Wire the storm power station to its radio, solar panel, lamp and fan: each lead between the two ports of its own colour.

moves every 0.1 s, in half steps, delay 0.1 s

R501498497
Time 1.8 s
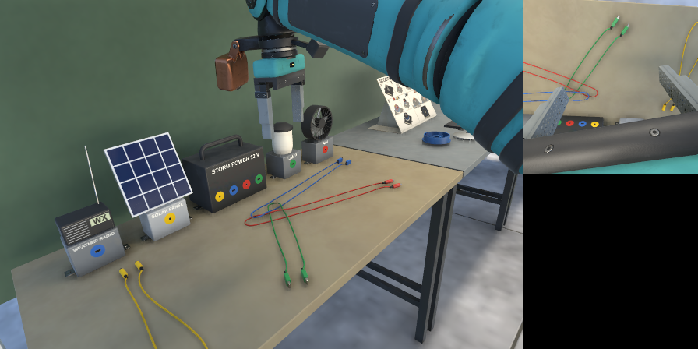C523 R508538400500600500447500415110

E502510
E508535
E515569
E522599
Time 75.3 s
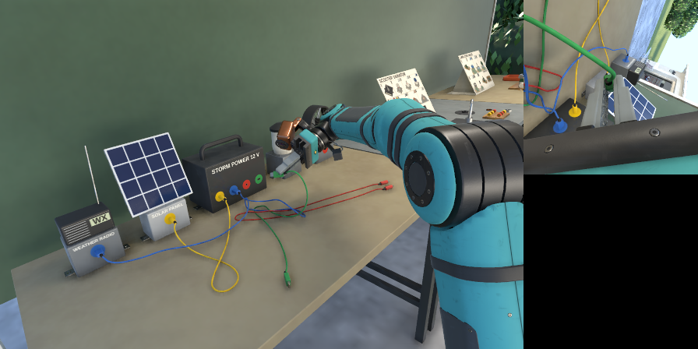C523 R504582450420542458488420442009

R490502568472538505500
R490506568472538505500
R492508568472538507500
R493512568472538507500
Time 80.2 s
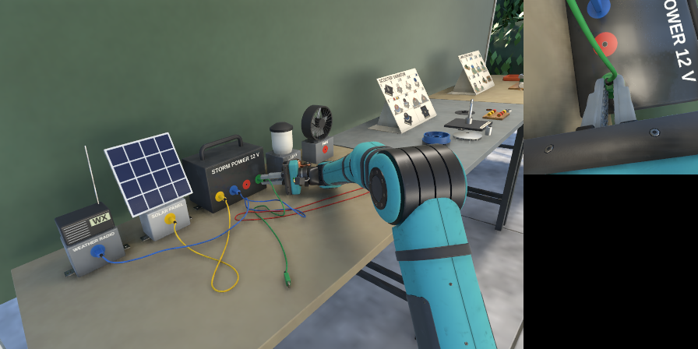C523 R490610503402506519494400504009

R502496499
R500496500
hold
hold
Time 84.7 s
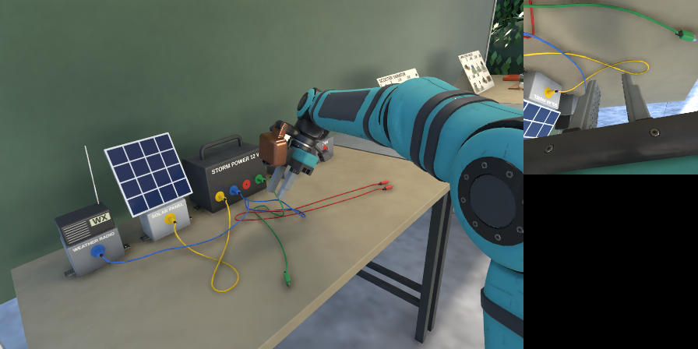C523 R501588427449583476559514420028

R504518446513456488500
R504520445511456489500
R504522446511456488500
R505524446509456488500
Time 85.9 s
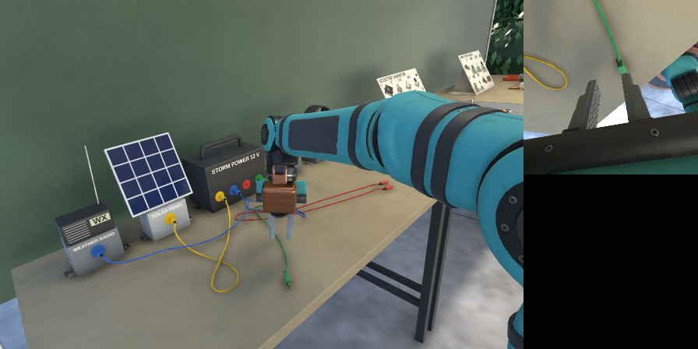C523 R502603400491593464599506491028

R503530466496466490500
R503522474496474494500
R504510482
R501504490498494498500
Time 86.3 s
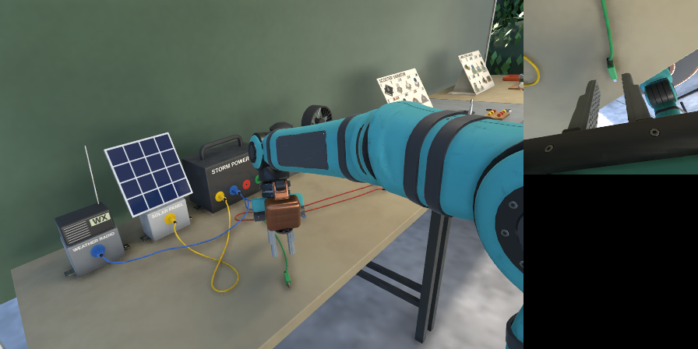C523 R503609394505592461599501513028

hold
hold
hold
R502510490
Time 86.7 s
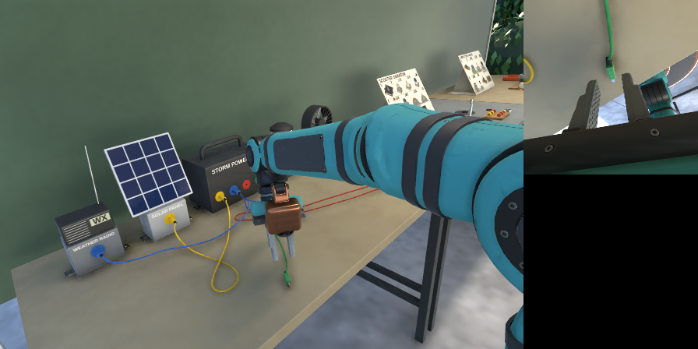C523 R503610394507592460599500516028

R503524480
R504538472500502500500
R504542472
R504540476
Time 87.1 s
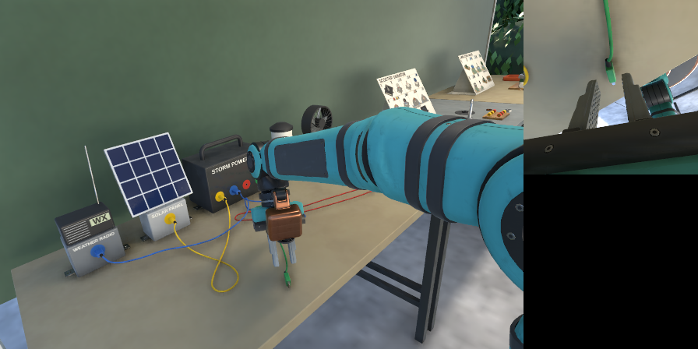C523 R503614391506592460599500516028

R503532482
R502518488
hold
hold
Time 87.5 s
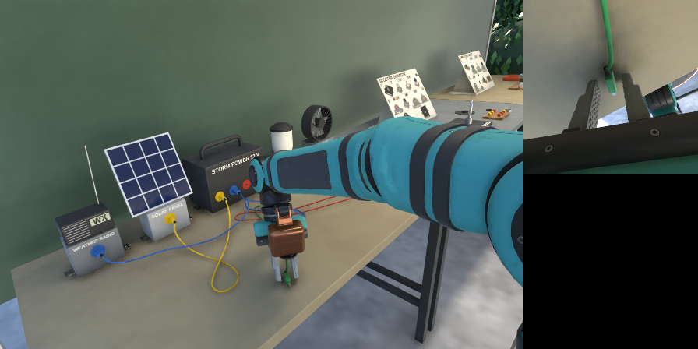C523 R504620388506592460599500515028

R500498498502500500485
hold
hold
hold
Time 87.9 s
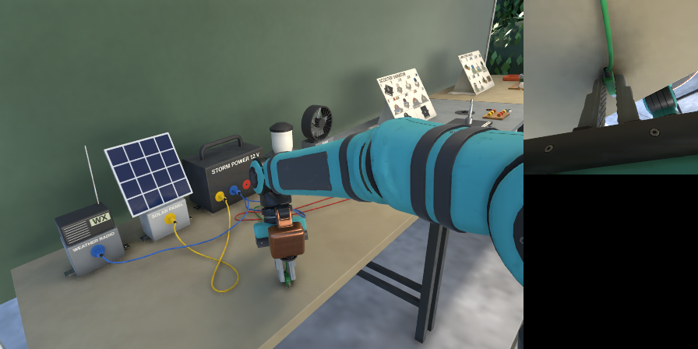C523 R504620388506592461599500515013

R500498498500502502500
R500498498500506502500
R498498498500514500500
R496496497498524500500
R494496499496530500500
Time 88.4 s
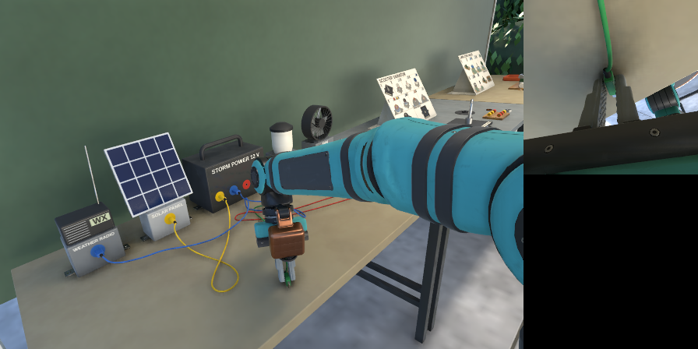C523 R504620388504592460599500511013

R494496500492534501500
R494498500488536502500
R496498500482534502500
R496498502476532504500
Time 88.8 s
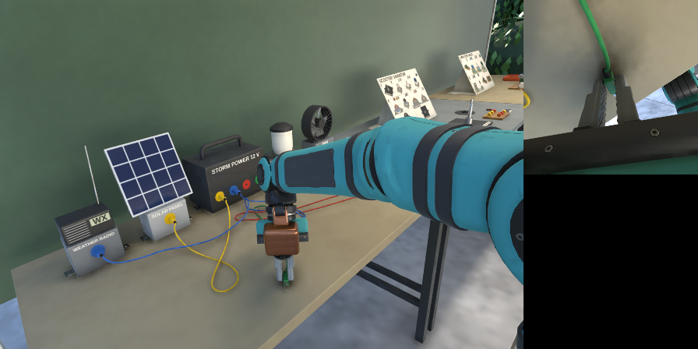C523 R502620388496590457600500492013

R496498503473528506500
R496496501469524508500
R498496500467522510500
R499498502468518511500
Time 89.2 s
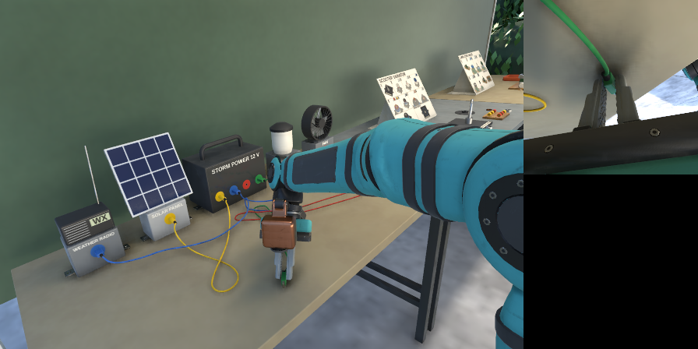C523 R502620389485582445597500474013

R501498502467516510500
R498498501470514510500
R500498500474512510500
R500498500480508510500
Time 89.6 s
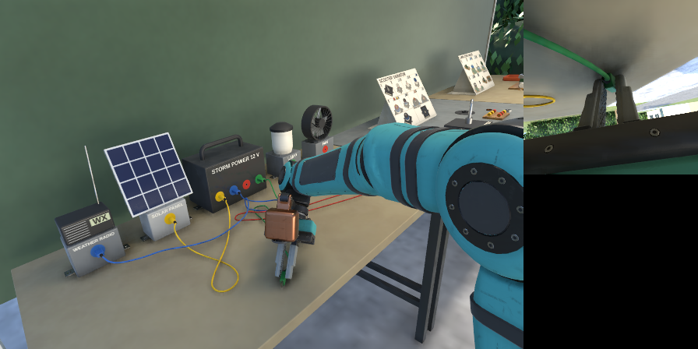C523 R501620390474568432593500464013

hold
R501496497494502502500
hold
R501498497500502500494
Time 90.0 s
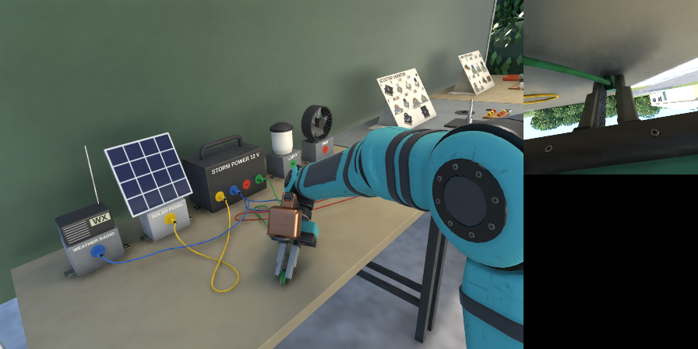C523 R501620390468561427592500460013

R501498497500500500494
R501498497500500500495
R499498498500500500495
R499498498500500500495
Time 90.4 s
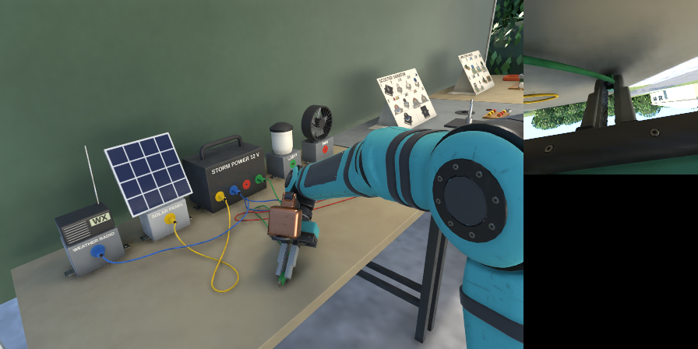C523 R501620390468561427592500460009

hold
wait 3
R503478501504502500500
R503454507507504501500
R505428522511516500500
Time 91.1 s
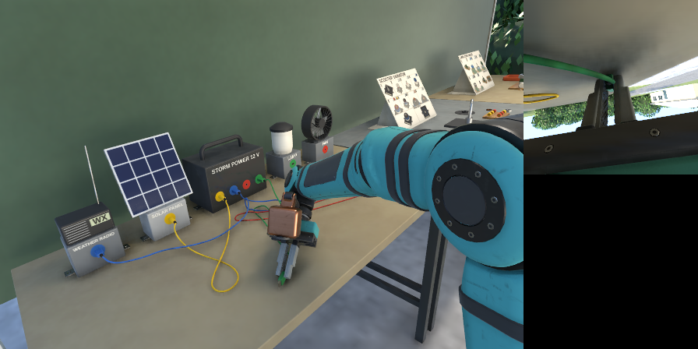C523 R501619390468561427592500460009

R506416539510528498500
R509414551507538497500
R511418558504544495500
R512422561501546494500
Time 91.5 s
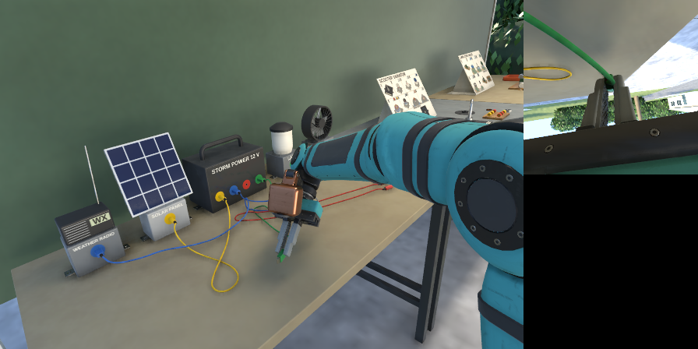C523 R502606396459565436585502448009

R513428562499546496500
R512436565495546497500
R512446568492546497500
R514456570489546498500
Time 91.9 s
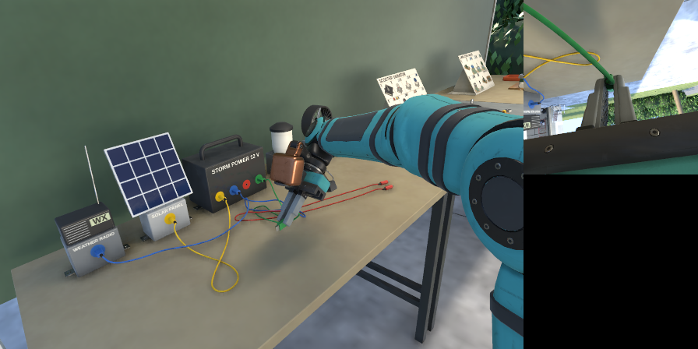C523 R504594408445566449568499426009

R517462572486544499500
R518468576483542500500
R519474578481542500500
R518478579481542502500
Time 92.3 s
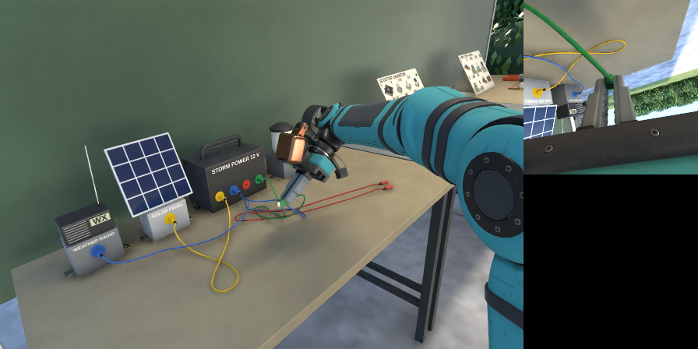C523 R507587421434563460545491411009

R518480578480542502500
R520482580478540503500
R519486583476538503500
R520488583474538504500
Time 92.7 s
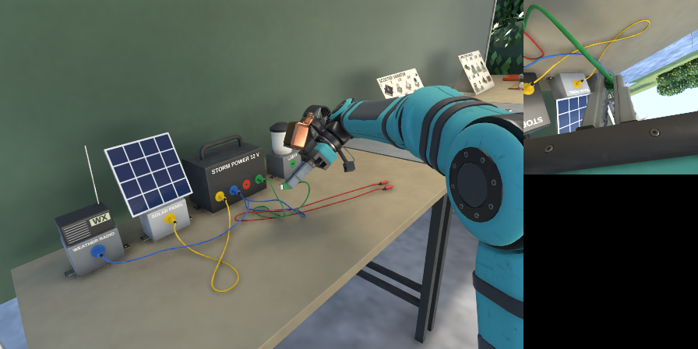C523 R510584435425558469522479405009

R520490585475538506500
R522492583473538507500
R522492586471536508500
R523494586470536510500
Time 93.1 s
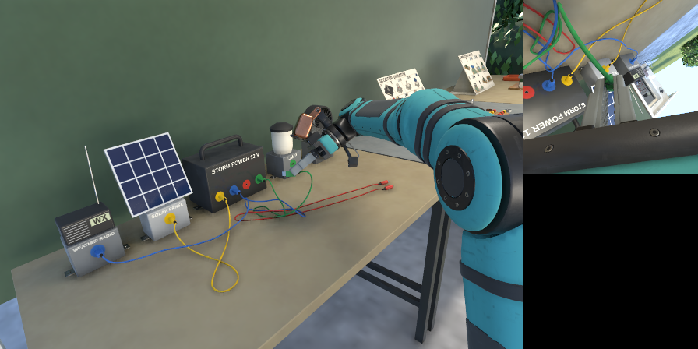C523 R514582451417552479501463407009

R521494587470534509500
R523496586471534511500
R522496586469532510500
R524498585470532512500
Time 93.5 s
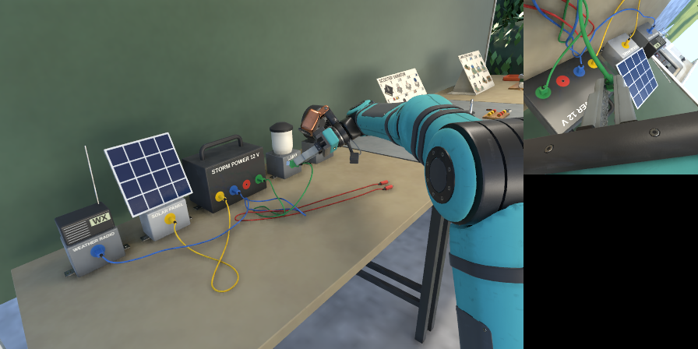C523 R518582466411544488485446417009

R524500587468530511500
R523502585466530513500
R521504586467528515500
R522506581465528515500
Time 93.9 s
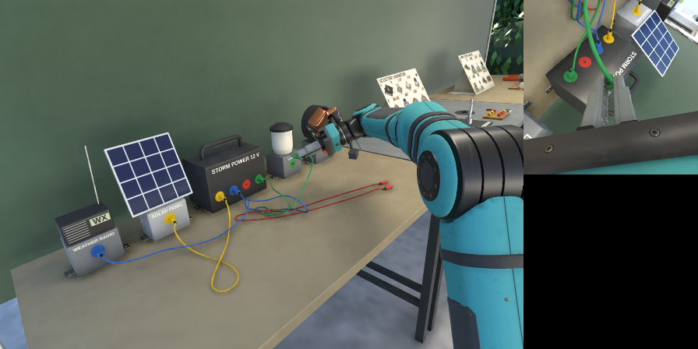C523 R522582482407536496475430433009

R522508579466526517500
R523514578466524516500
R522518576464524517500
R520524574463522517500
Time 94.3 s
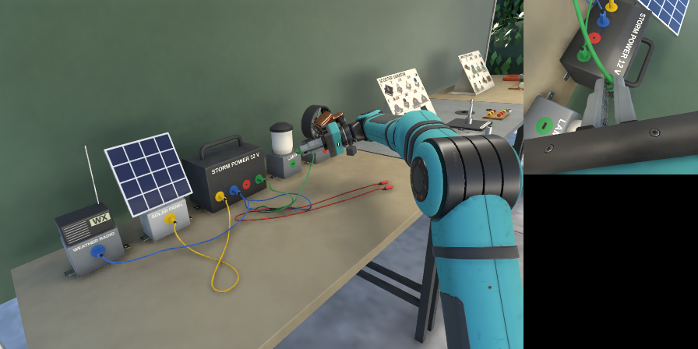C523 R526585497404528504474415454009

R519530569463520517500
R519538563463518517500
R516544560462518520500
R517550557462518518500
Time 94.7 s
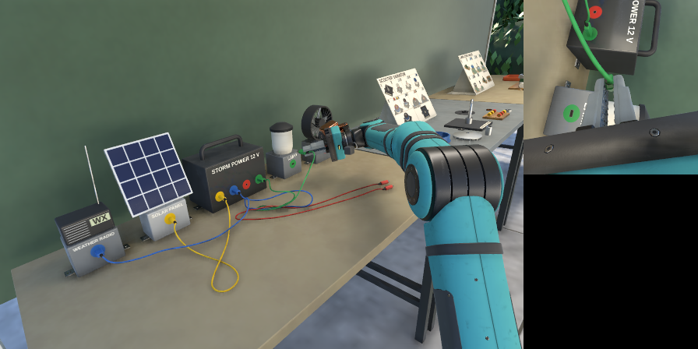C523 R529590510403520511478405478009

R516554554462516518500
R513564543467514514500
R507570534473510511500
R493562528
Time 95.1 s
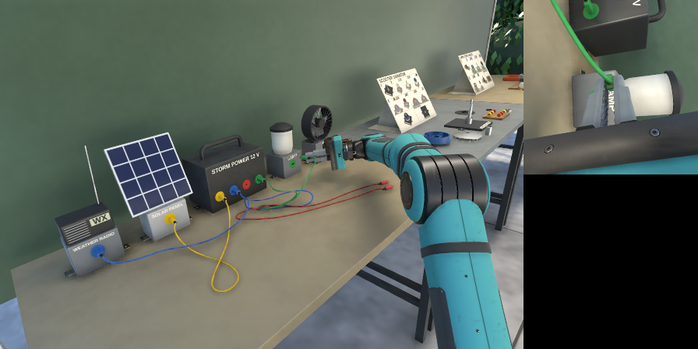C523 R532600520402512517488401502009

R480544528496502505500
R471520531504500504500
R473502529507500507500
R481494521
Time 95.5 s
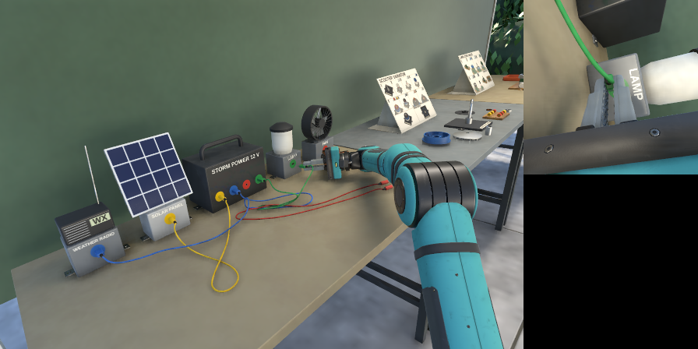C523 R529610525402510518492401508009

hold
hold
R500496497
hold
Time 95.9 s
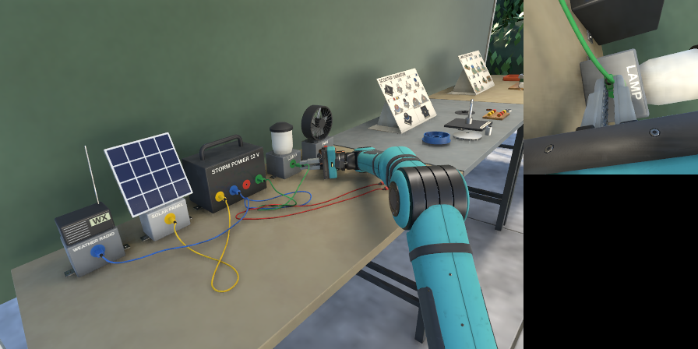C523 R527609528402507519494400506009

hold
R497498500
R493498504503500500500
R493498507
R493496507
R492496506
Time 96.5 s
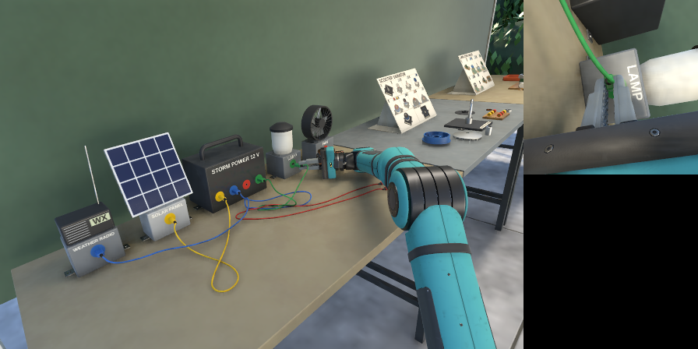C523 R526610529402507519494400505009

R492496506
R491496508501500502500
R489498509501502502500
R488498507
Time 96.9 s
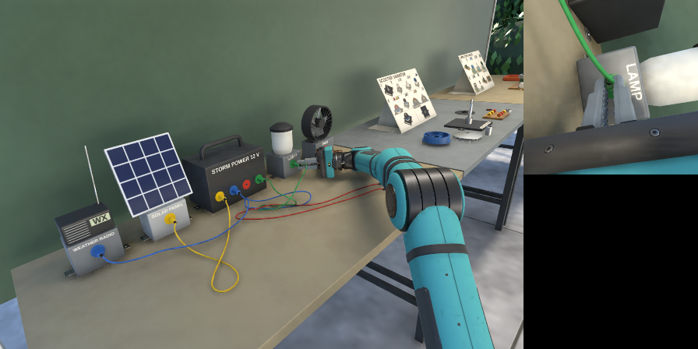C523 R525610531402507519494400505009

R486498509501504502500
R485498510
R483498511
R483498511
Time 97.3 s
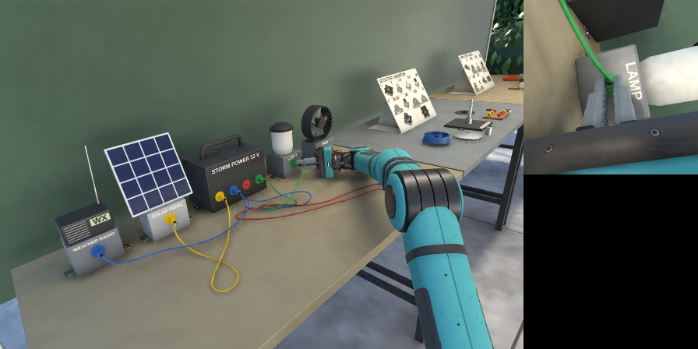C523 R524610532402506519494400505009

hold
hold
R496498501501500502500
R502498496
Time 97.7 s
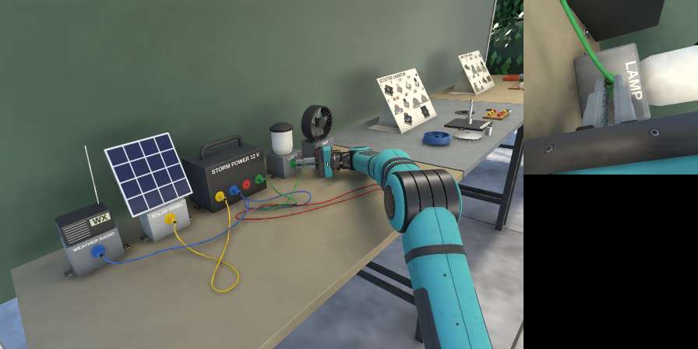C523 R524610532402506519494400504009

R504498495
hold
R501498494498498501500
hold
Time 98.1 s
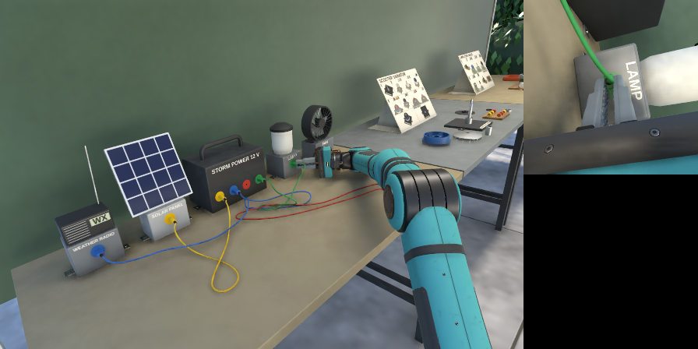C523 R524610532402506519494400504009

hold
hold
R499498496501498502513
R500498497
R499498498
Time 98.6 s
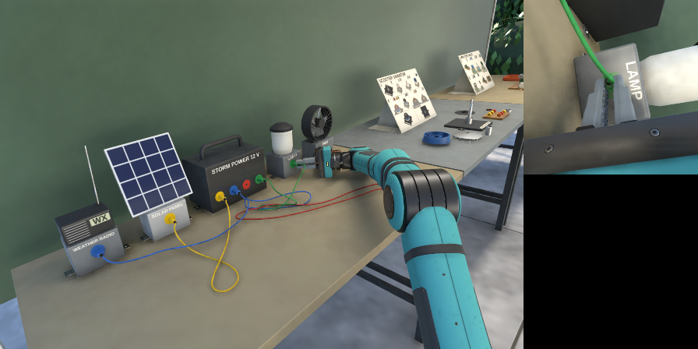C523 R524610532402506519494400504013

R500498500498500501500
hold
hold
hold
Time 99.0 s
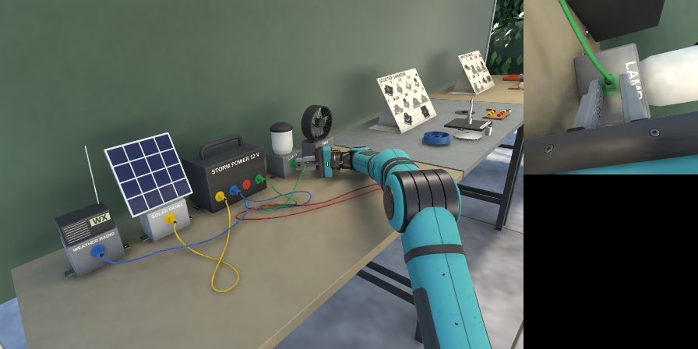C523 R524610532402506519494400505022

R520494502
R541486506501500502508
R562460504500502497500
R569432495499506493500
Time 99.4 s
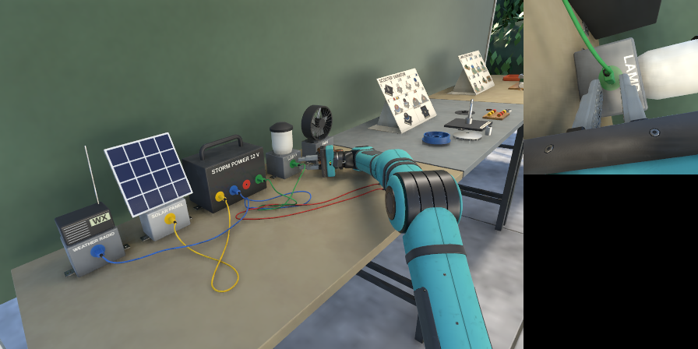C523 R528609533402506519495400505030

R560418486496514482500
R549422483493522473500
R536430483492528467500
R534438482490530464500
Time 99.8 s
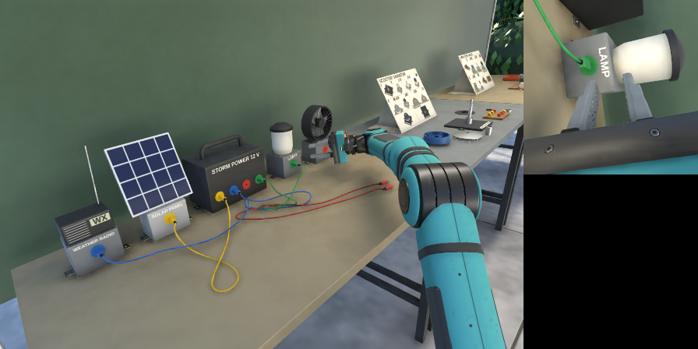C523 R538596532405518527484402508030

R536448482491530464500
R537456481491530464500
R540464477490530464500
R541470475490530465500
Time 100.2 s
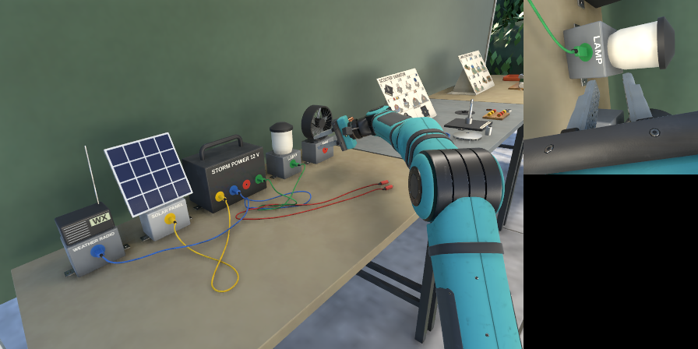C523 R544588529417538541466408519030

R544476473491530464500
R547482473490530464500
R549486472491530463500
R550490471491530463500
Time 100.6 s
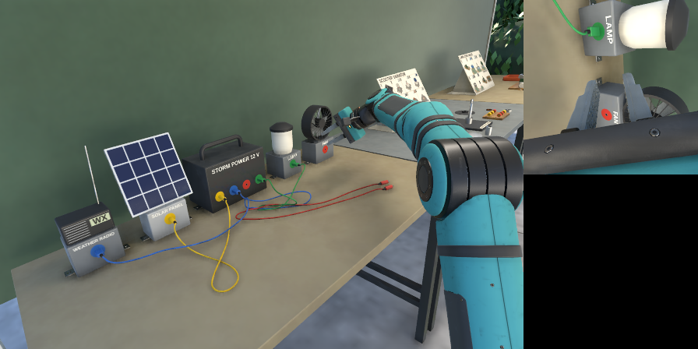C523 R552585525436557552452418531030

R549494470490530463500
R550496467489530464500
R552500467490530463500
R553502467489530463500
